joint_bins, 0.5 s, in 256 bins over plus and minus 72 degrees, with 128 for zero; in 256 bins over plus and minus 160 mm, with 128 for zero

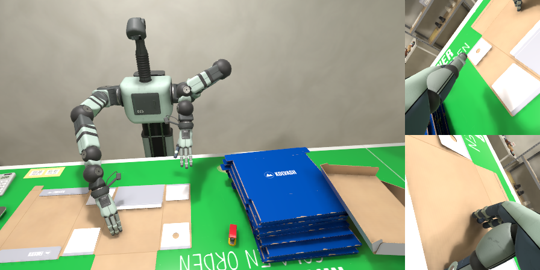R joints 99 8 46 50 22 -17 -57, 692 -73 12, 2 2 -100, 86 51 3, 81, tips 13 -10 103, 18 89 104, 3 91 105, -11 90 102. L joints 141 40 50 118 59 1 -16, 494 199 159, -6 -1 -100, -100 -1 6, 23, tips 46 -87 63, 22 -117 86, 3 -129 86, -15 -122 82. Torso joints 764. Base. Camera 1311 233 766, -85 5 -53, 7 100 -1

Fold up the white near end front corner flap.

128 128 128 129 128 128 128 255 128 128 128 128 128 128 128 127 128 128 128 128 99 103 124 85 115 116 117 72 128 128 128 128 128 128 128 128 128 128 128 128 128 128 128 128
